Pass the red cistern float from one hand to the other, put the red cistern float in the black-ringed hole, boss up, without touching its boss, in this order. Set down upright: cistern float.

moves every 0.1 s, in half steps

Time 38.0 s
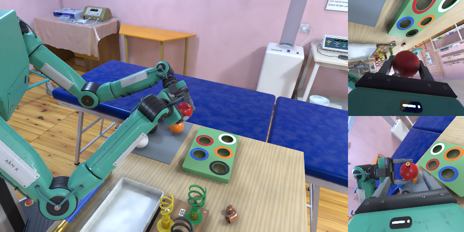C533 R512628459540544580556557440090e425652372 L520637468543551426588458522068e409644512

R511526528498502499500
R516534535
R517532538
R515528537
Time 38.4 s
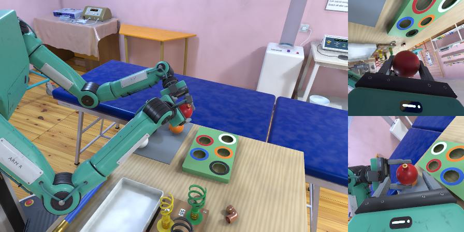C533 R516635466540545580556557440090e425653377 L520637468543551426588458522068e409644512

R514520532499500497500e505500534
R511512525
R506506517
R504502509
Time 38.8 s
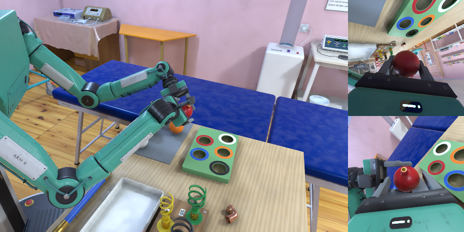C533 R518639471541545580557556440090e426653382 L520637468543551426588458522068e409644512

hold
hold
R497498501500500500460
R497498501500500500460
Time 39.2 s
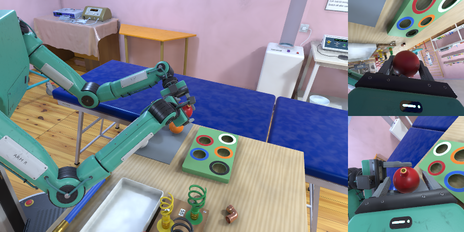C533 R519639472541545580557556440089e426653382 L520637468543551426588458522068e409644512

R497498501500500500460
R497498501500500500460
R497498501500500500490
R497498501500500500490
R497498501500500500490
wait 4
L497498501500500500522
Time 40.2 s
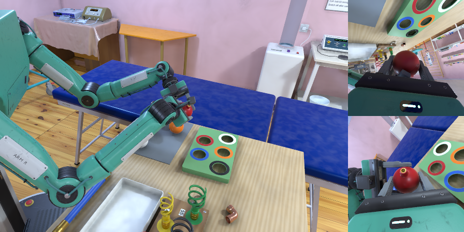C533 R519639472541545580556556440068e426653382 L520637468543551426588458522068e409644512

hold
hold
hold
L494494506
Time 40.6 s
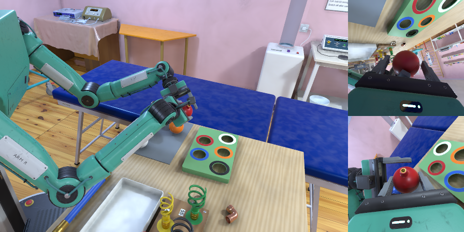C533 R519639472541545580556556440068e426653383 L520637468543551426588458522090e409644512

L489486514
L481474531e498502511
L471460548
R502500497497500498500 L465450558
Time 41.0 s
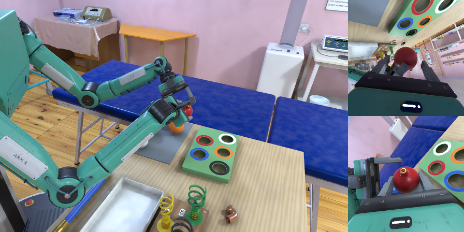C533 R519639472541545580556556440068e426653383 L516632474543551426588458522090e408645514

R509504489493502496500 L463442562
R526512472487504490500 L464436560
R549518450480506486500 L466434557
R565522434477508484500 L469436551e510484527
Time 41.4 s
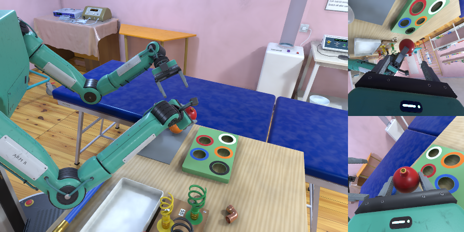C533 R525642466545549574558547434068e428651379 L509620487543551426588458522090e408644523

R572524427475508483500 L471442548e512484523
R573528425477508484500 L475452538
R573528425477508484500 L482468526
R572532427477508484500 L491482515
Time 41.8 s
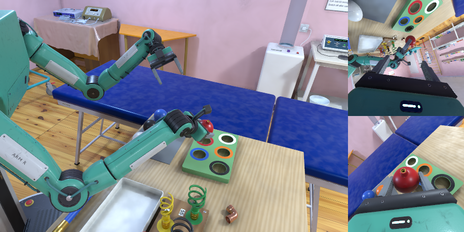C533 R541648450555555563559527424068e433645373 L504610495543552426588458522090e409642527

R571536428475508483500 L495492504
R561544437475510483500 L497496501
R550550448475510483500
R531550467480506486500
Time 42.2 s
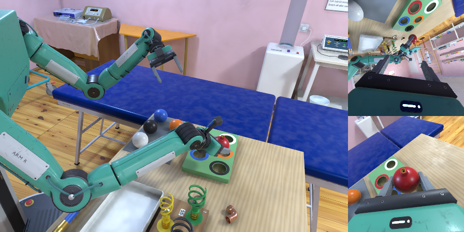C533 R555658437565558549556506418068e436642371 L504609496543551426588458522090e410642528

R514538485489504491500
R503522495
R498508499
hold
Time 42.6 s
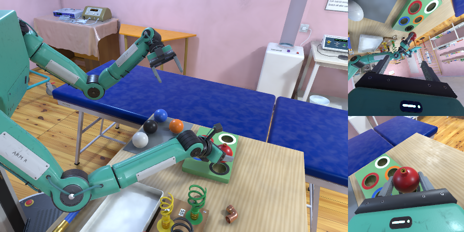C533 R557664435568557545555500417068e436642371 L504609496543551426588458522090e410642528

hold
hold
R496508500498500499500
R494522499498500496500e494508510
R492540498e488512512
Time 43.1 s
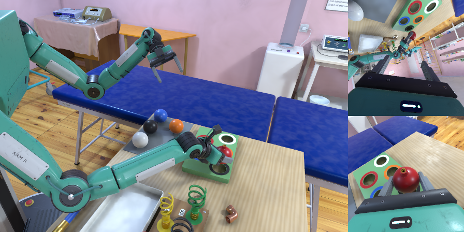C533 R556667434569557545555498417068e435643371 L504609496543551426588458522090e409642528

R493548496499500497500e489512510
R495544497
R496532500
R497516501498500499500
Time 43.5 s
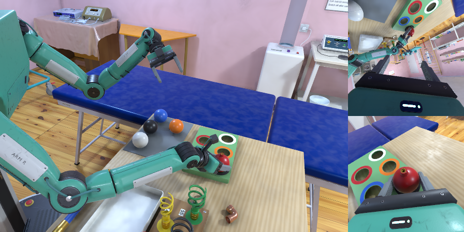C533 R556676434570556544555498417068e432646372 L504609496543551426588458522090e409642528

R497510501
hold
hold
hold
R497504501500500500528
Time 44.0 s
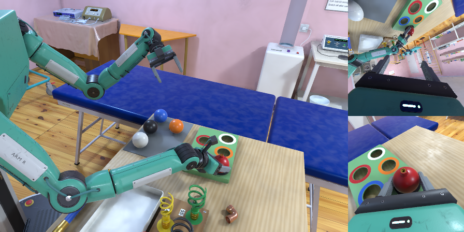C533 R556677434570556544555497417068e432646373 L504609496543551426588458522090e409642528

hold
hold
hold
R490488497
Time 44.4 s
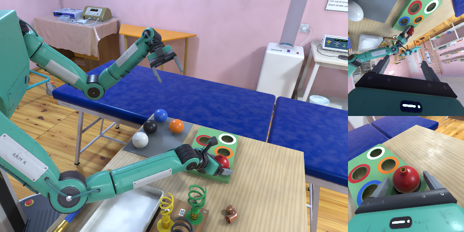C533 R556678434570556544555497417096e432646373 L504609496543551426588458522090e409642528

R482478491
R471460483
R459438475
R453420469
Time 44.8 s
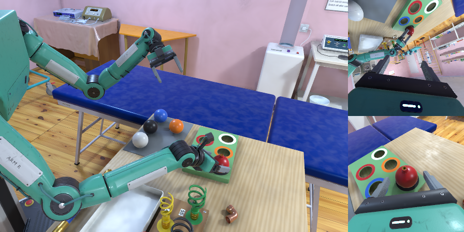C533 R550670430570556544555497417096e428648366 L504609496543551426588458522090e409642528

R450414470
R453414474
R458416477
R466432482
